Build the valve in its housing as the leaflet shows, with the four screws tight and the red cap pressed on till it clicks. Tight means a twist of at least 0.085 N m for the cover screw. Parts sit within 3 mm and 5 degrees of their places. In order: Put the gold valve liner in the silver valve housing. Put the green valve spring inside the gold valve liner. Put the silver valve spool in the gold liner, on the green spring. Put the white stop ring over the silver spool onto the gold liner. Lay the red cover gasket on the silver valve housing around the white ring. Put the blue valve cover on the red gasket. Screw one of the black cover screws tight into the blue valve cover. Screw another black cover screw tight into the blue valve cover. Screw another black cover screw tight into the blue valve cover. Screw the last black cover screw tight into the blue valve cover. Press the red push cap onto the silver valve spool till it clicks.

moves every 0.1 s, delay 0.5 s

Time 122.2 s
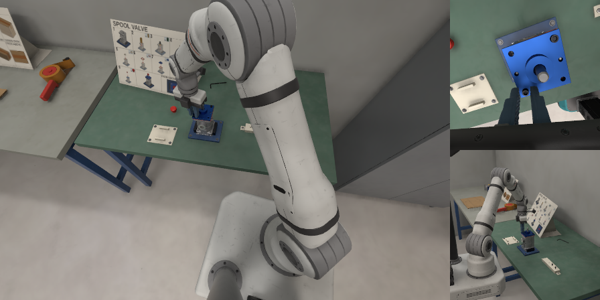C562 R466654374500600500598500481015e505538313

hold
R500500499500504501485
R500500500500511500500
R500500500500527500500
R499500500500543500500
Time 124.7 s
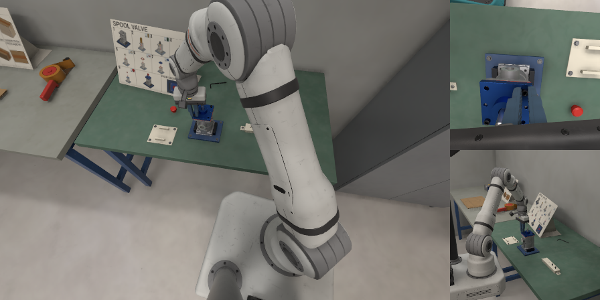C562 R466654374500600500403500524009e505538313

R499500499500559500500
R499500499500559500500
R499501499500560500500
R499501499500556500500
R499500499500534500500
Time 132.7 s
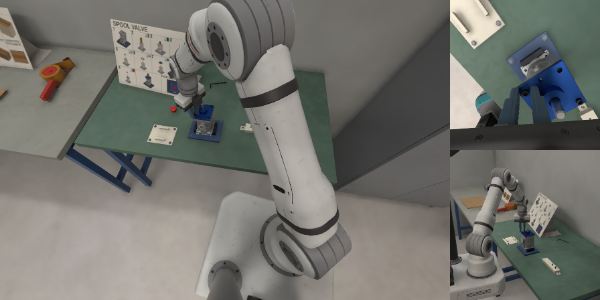C562 R466655374499600499553501585015e505538314

R500500500500441501500
R500499500500440501500
R500499500499440500500
R501500500500441500500
R500500500500441501500
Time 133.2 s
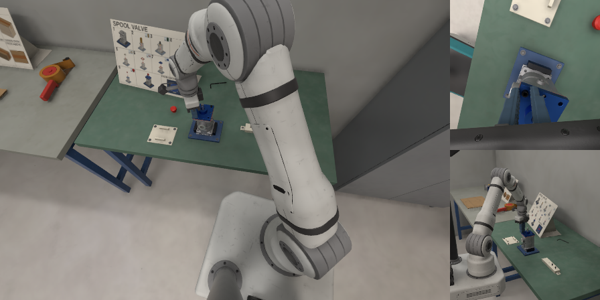C562 R466655374500600500463500593015e505538313

R500500500500441501500
R500499500500441500500
R500500500500441500500
R500500500500440500500
R500500500500440500500
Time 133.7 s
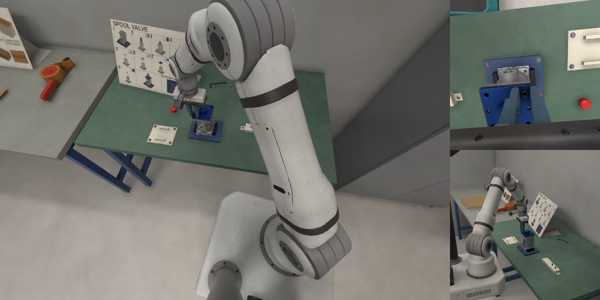C562 R466655374499600500400499496015e505538313

R500500499500441500500
R500499499499441501500
R500499500499441501500
R500500501500441501500
R500500500500440500500
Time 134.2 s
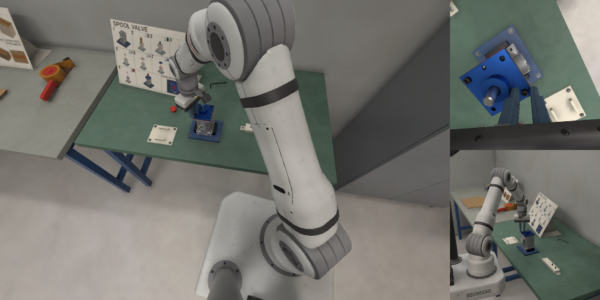C562 R466655374500600500460500409015e505538313

R500500499500440500500
R500500500500441501500
R500500500500441501500
R500500500500441501500
R500499500500445501500
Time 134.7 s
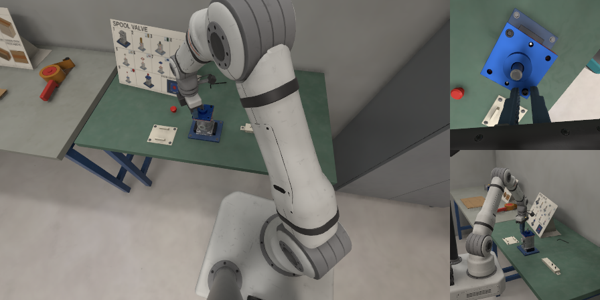C562 R466654374500600499564500423015e505538313

R500499500500465501500
R500500500500487500500
hold
R500500500
R500500500500501500485
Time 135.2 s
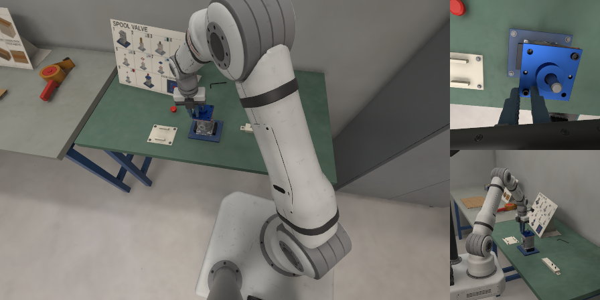C562 R466654374499600499598501521015e505538313

R500500500500505500500
R500500500500512500500
R500499500500527500500
R499499499500542500500
R499499499500551500500
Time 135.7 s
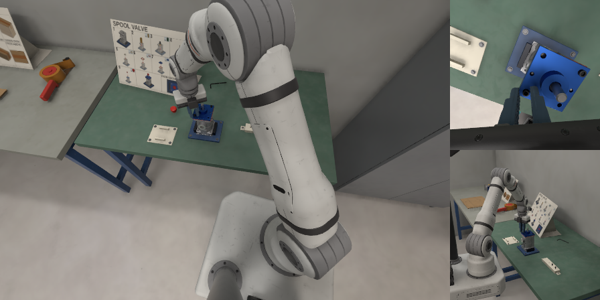C562 R465655374499600499595501532015e505538313

R499499499500554499500
R499499499500554499500
R499499499500554499500
R499499499500555500500
R499499499500555500500
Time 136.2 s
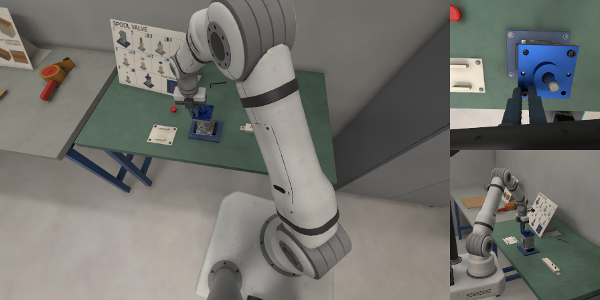C562 R466655374499600499599501485009e505538313

R499499499500554500500
R499499499500554499500
R499499499500554499500
R499499499500555500500
R499499499500555500500
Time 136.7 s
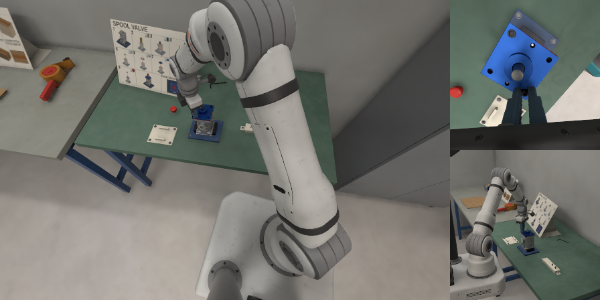C562 R466655374499600500530500405009e505538313

R499499499500554500500
R499499499500554500500
R499499499500555500500
R499499499500555500500
R499500499500554500500
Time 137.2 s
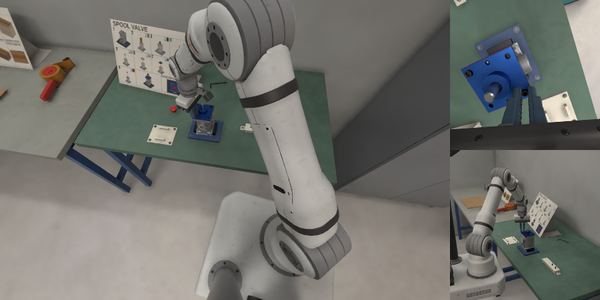C562 R466655374500600500443500418009e505538313

R499500499500554500500
R499500499500551500500
R499500500500533500500
hold
hold
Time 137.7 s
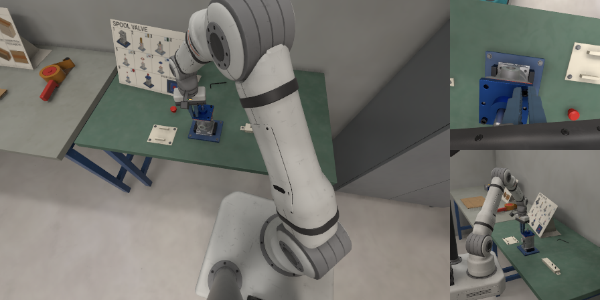C562 R466655374500600500401500515008e505538313

R500500500
R500500500500504500500
R500500500500524500500
R500500500500545499500
R500500500500555499500
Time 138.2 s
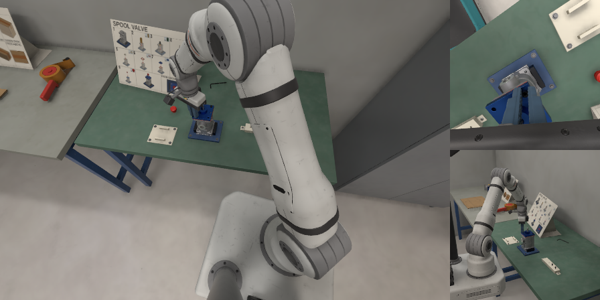C562 R466655374500600499420500559008e505538314

R500500500500557499500
R500500500500557500500
R500500499500557499500
R501500499500557499500
R500500499500553499500
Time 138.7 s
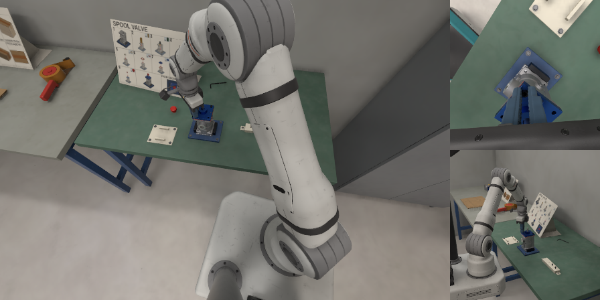C562 R466655374500600499463501593008e505538314

R500500499500533500500
R500500499500512500500
hold
hold
R500500499500499500514
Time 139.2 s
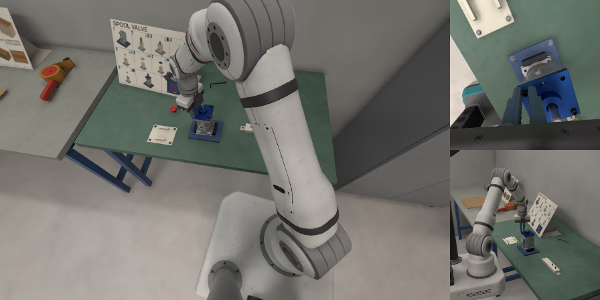C562 R466655374499600499562501578008e505538314

R500500499500499500512
hold
hold
hold
hold
R500491500
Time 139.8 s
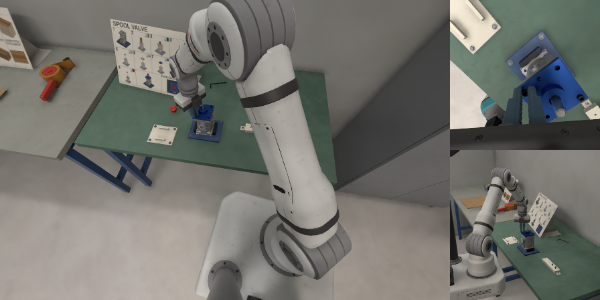C562 R466655374499600500570501571011e505538313

R501480500500499500500
R508467501503492502500
R518462502506484503500
R534471503506478502500
R547486503504473500500
R553500504502469498500
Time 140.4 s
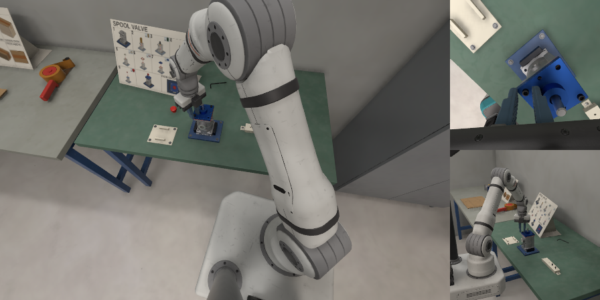C562 R466652374499600500570501572020e506536312

R553509503501466497500
R551514502501463496500
R549517503501462496500
R547519503501462496500
R545520502501462496500
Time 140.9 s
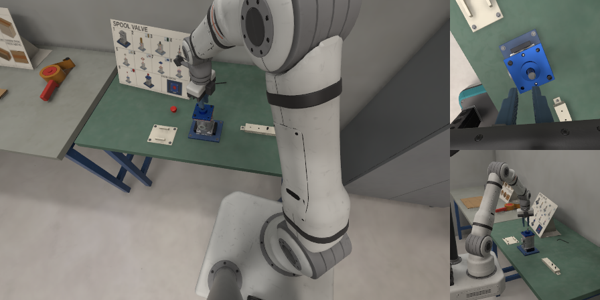C562 R482639375495600507538495592020e520526304

R544522502500462496500
R544524501500462496500
R544527502500463497500
R544529502499463497500
R543533502498465497500
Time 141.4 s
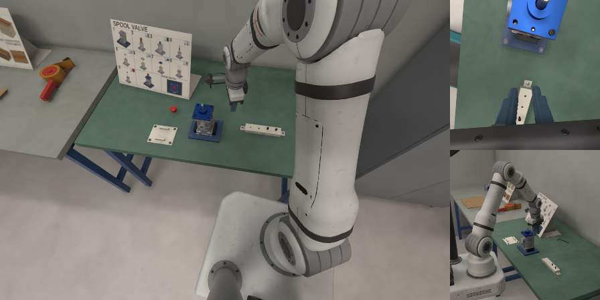C562 R509648377497600507470492595020e529527308

R541536501498469498500
R535539501497473498500
R527540500497478499500
R514534500497487499500
R505524499499495499500
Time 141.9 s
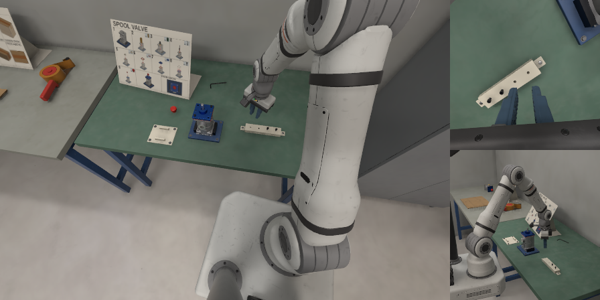C562 R534663378499600505416496554020e539533319

R500512499
R500503499500500500500
hold
hold
R499500500500500500480
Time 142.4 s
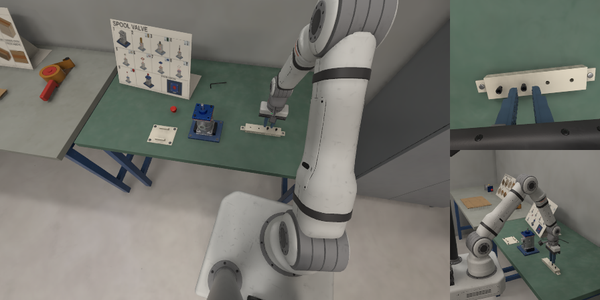C562 R548681378500600500402500519020e546544330

hold
hold
hold
hold
hold
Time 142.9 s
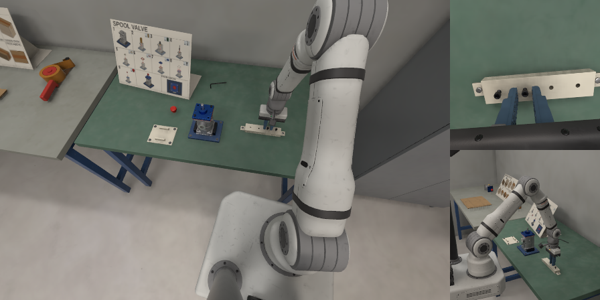C562 R548684379500600500402500518020e546546332

R500498500
R501492500
R500483499500498500500
R494471499500489500500
R487463499500478500500
R479465498500470500500
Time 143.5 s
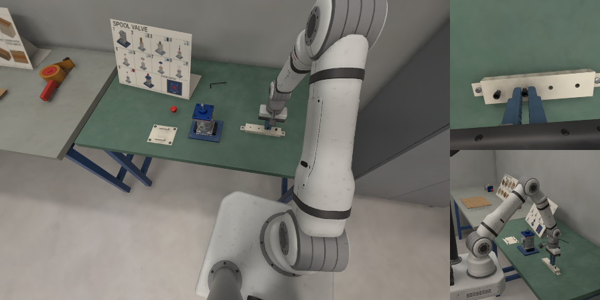C562 R548684379500600500402500518008e546546331

R475471497500465500500
R473478497499463500500
R473481498499463500500
R474484498500463501500
R475486497500463501500
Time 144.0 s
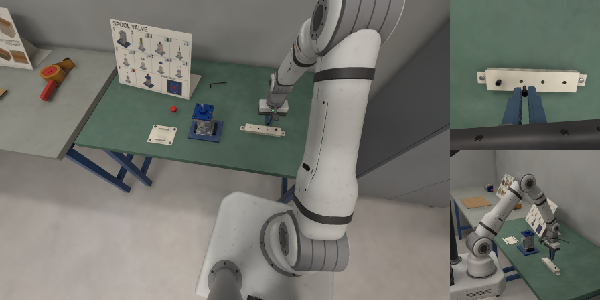C562 R545673378500600500400500501008e544538325

R475487497500463501500
R475487498500463500500
R475489498499463500500
R475489498500463501500
R474490498500462501500
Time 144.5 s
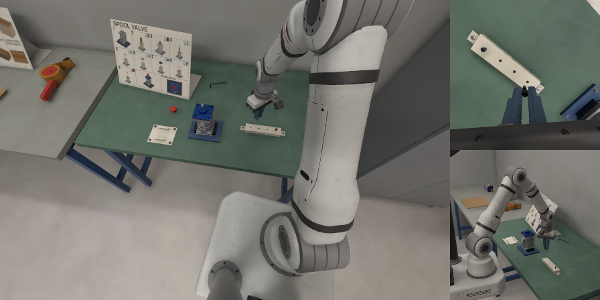C562 R529660377500600500427500432008e535531315

R474490497500462500500
R474491497500463500500
R473491497499463501500
R472491497499463501500
R471491497500463500500
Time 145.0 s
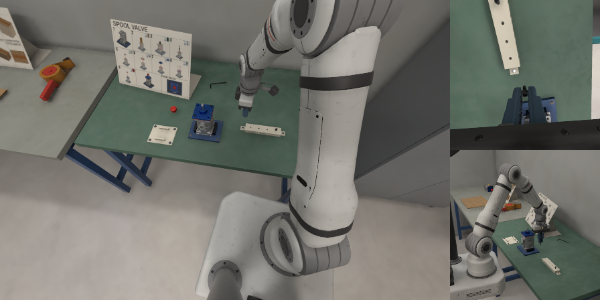C562 R516653375500600500488500401008e529529311

R469492497500463500500
R467492497500463501500
R465494496500464501500
R465497496500467501500
R473503497500476500500
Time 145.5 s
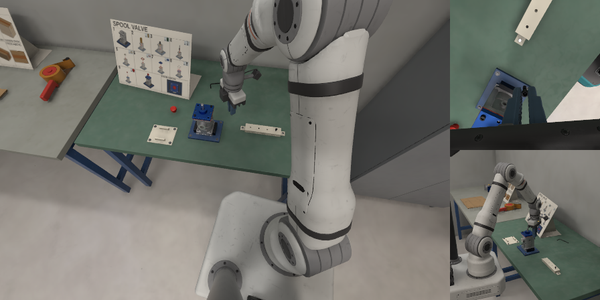C562 R501648374500600500556500417008e523528308

R484507499500487500500
R494505500500494501500
R498502500
R500500499500500500500
hold
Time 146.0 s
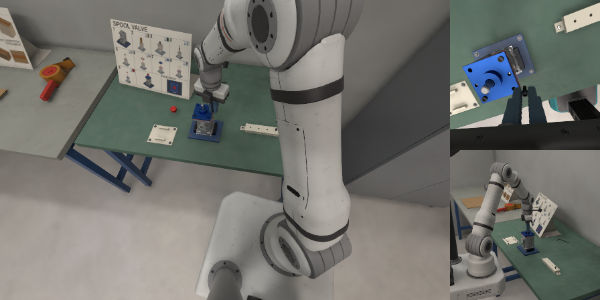C562 R483645372500600500595500468008e515530308

hold
R501501500
R501503501
R501504500
R500505500
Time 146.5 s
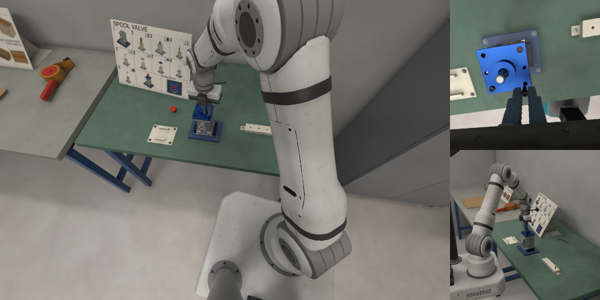C562 R480647372500600500597500476008e514531308

R500505500
R500505500
R500505500
R500505500
R500505499
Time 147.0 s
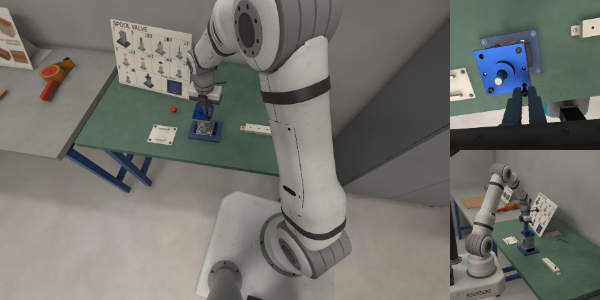C562 R480649372500600500597500476008e514531309

R500505499
R500506500
R500506500
R500505500
R500503500
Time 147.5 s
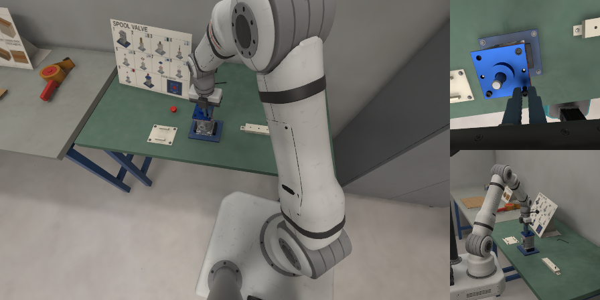C562 R480652372500600500597500476008e513532310

R500500500
hold
hold
hold
hold
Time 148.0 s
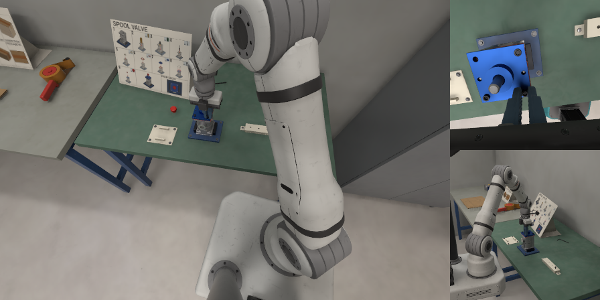C562 R480654372500600500597500476008e512533312

hold
R500500499500524500500
R500500499500549500500
R500500499500558500500
R500500499500559500500
R500500499500559500500
R500500499500559500500
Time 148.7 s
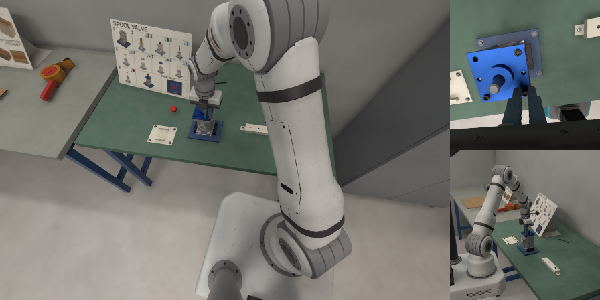C562 R480654372500600500593500463008e513533311

R500500499500559499500
R500500499499559499500
R500500499499559500500
R500500499500559500500
R500500499500559500500
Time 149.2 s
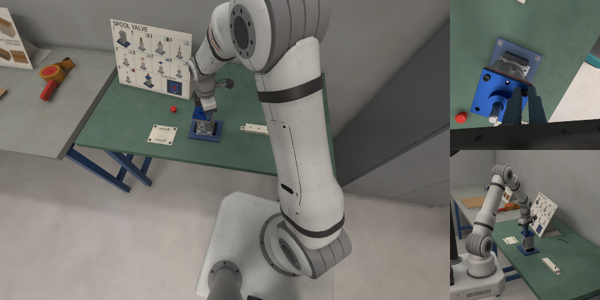C562 R480654372499600501508501400008e513533311

R500500499500559500500
R500500499500559500500
R500500499500559500500
R499500499500559500500
R499500499500559500500
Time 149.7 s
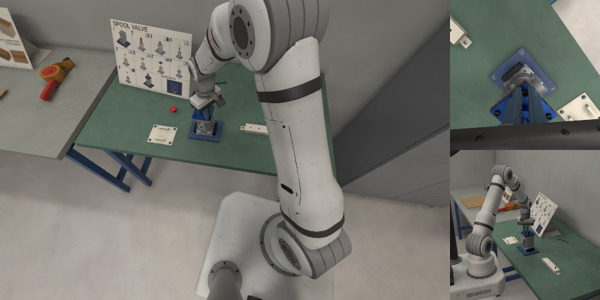C562 R480654372500600501415500448008e513533311

R499500499499559500500
R499500499499559500500
R499500499500559500500
R499500499500559500500
R499500499500559500500
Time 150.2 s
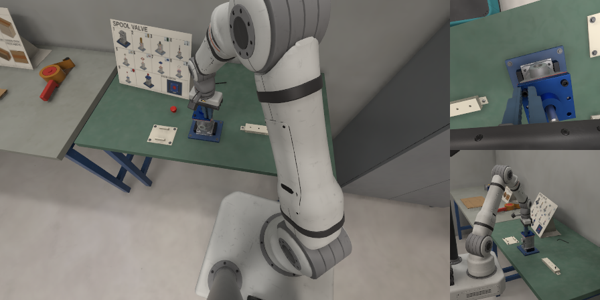C562 R480654372500600501415499553008e512533311

R499500499500559500500
R499500499500559500500
R499500499500555500500
R499500499500534500500
R499500499500512500500
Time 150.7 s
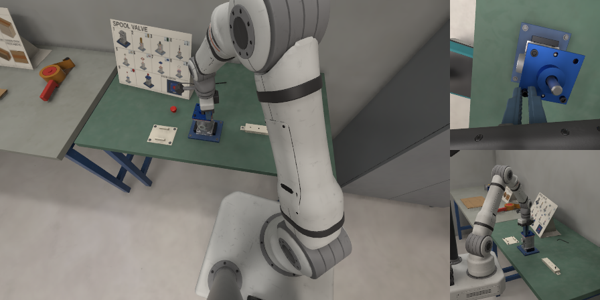C562 R480654372500600500510500600008e513533311

hold
hold
R499500499500495500514
R499500499500488500506
R499500499500472500500
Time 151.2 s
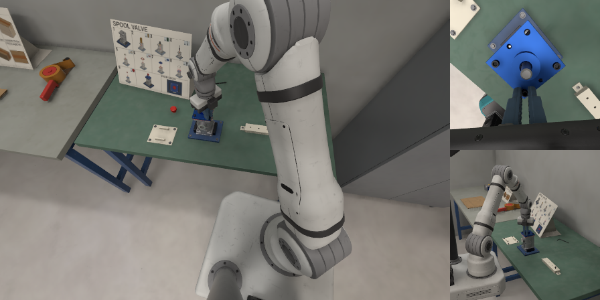C562 R480654372499600500575500566008e513533311

R500500500500456500500
R500500500499447500500
R500499500499443500500
R500499500500441501500
R500499500500440501500
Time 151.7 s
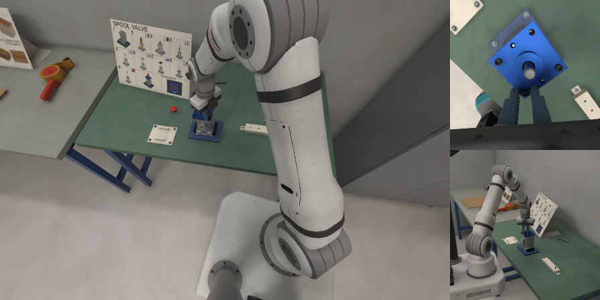C562 R480654372500600500560500580014e513533311

R500500500500440500500
R500500500500441500500
R500500500500441500500
R500499500500441501500
R500499500499440500500
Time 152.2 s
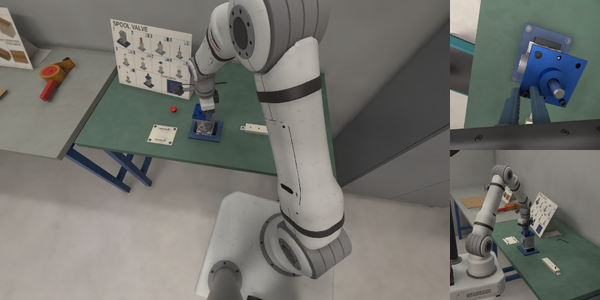C562 R480654372499600500459500591014e513533311

R500500500500440500500
R500500500500441500500
R500499500500441500500
R500499500500440500500
R500500500500440500500
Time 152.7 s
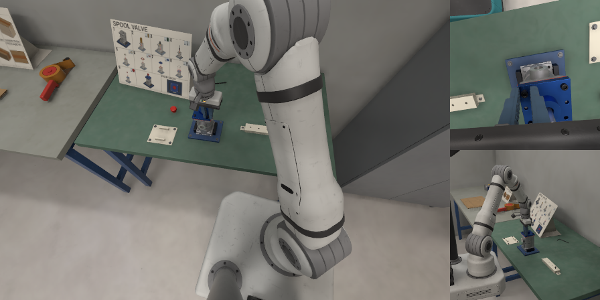C562 R480654372500600500400500503014e513533311

R500500500499441500500
R500500500499441500500
R500500500500441501500
R500499499500440501500
R500499500500440500500
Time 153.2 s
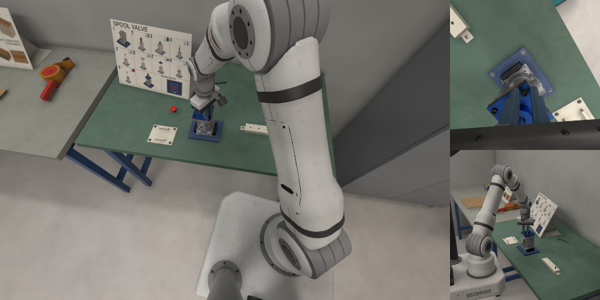C562 R480654372500600501444500417014e513533311

R500500500500441500500
R500500500500441501500
R500499500500440501500
R500499500500440500500
R500500500500445500500
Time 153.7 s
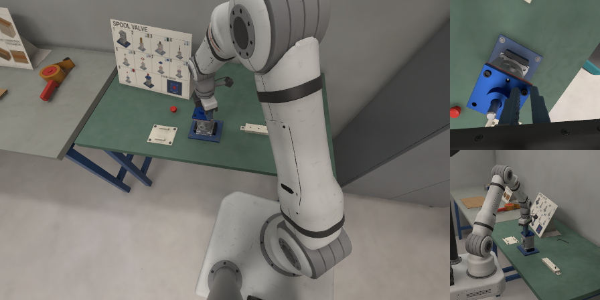C562 R480654372500600500559500419014e513533311

R500500500500466500500
R501500500500488500500
hold
hold
R500500500500504501486
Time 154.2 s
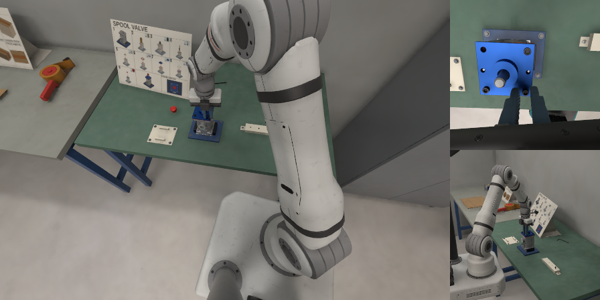C562 R480654372500600500599500515014e513533311

R500500499500511500500
R500499499500528500500
R499499500500543500500
R499499500500553500500
R499499500500557500500
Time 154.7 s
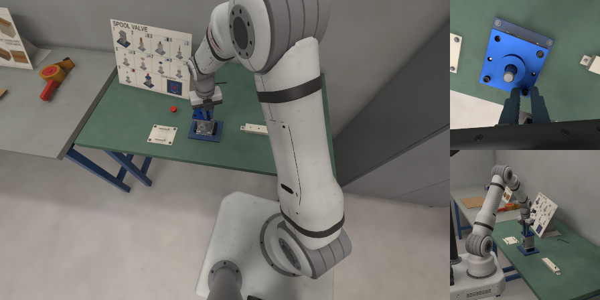C562 R480654372500600500597500525014e513533311

R500500500500559500500
R500500500500560499500
R500500500500560499500
R500500500500559499500
R500500499500559500500
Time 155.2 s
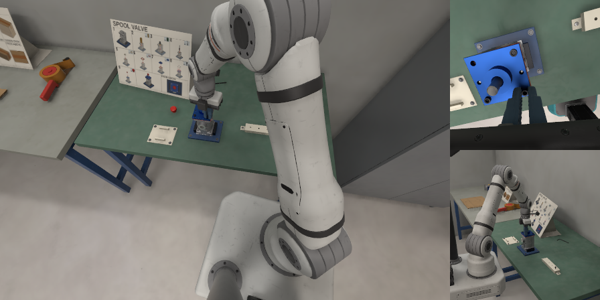C562 R480654372499600500585501447008e513533311

R500499499500559500500
R500499499500560500500
R500500499499560499500
R500500498499559500500
R500500498500559500500
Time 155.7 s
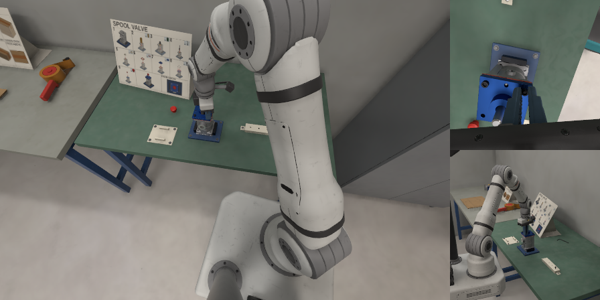C562 R480654372499600501490501401008e513533311

R500500498500560500500
R500500498500560500500
R499500499500559500500
R499500499500559500500
R499500499500559500500
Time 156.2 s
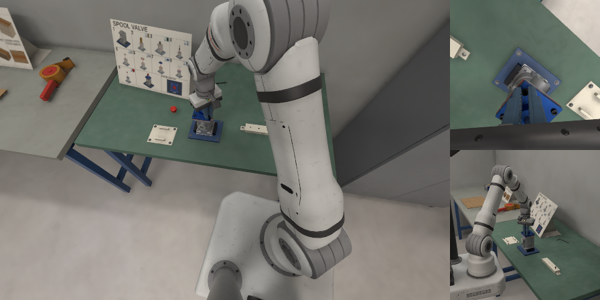C562 R480654372500600501406500466008e513533311

R499500499500560500500
R499500499500560500500
R499500499500559500500
R499500499500559500500
R499500499500560500500
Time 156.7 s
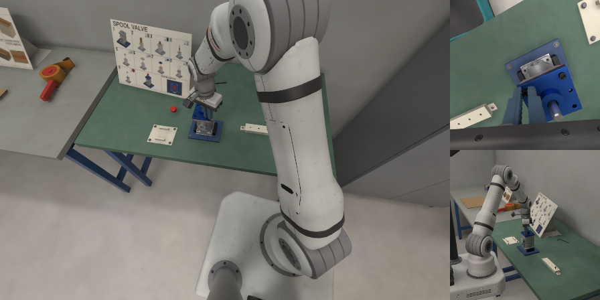C562 R480654372500600501428500569008e512533311

R499500499500560500500
R499500499500555500500
R499500499500534500500
R499500499500513500500
hold
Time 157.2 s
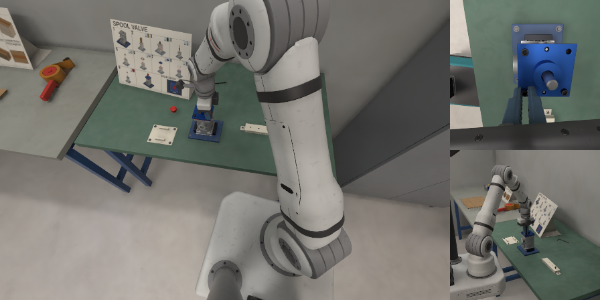C562 R480654372500600500531500595008e512533311

hold
R499500499500495500515
R499500499500487501507
R499500499499472501500
R500499499499457500500
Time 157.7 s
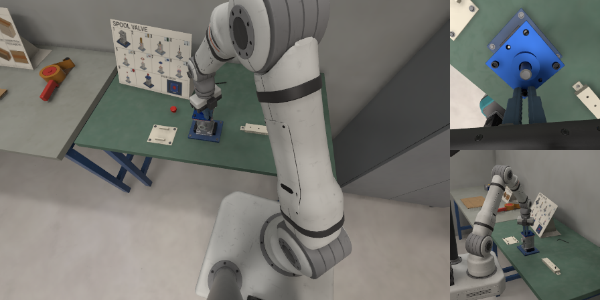C562 R480654372500600500575500566008e512533311

R500499500500446500500
R500500500500442501500
R500500500500441501500
R500500500500440500500
R500500500500440500500
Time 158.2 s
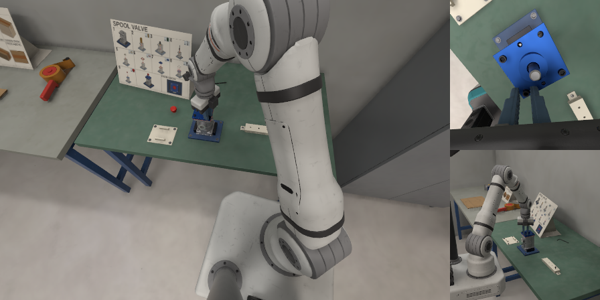C562 R480654372500600500545500590015e513533311

R500500500499441500500
R500500500499441500500
R500500500500440501500
R500499500500440501500
R500499500500441500500
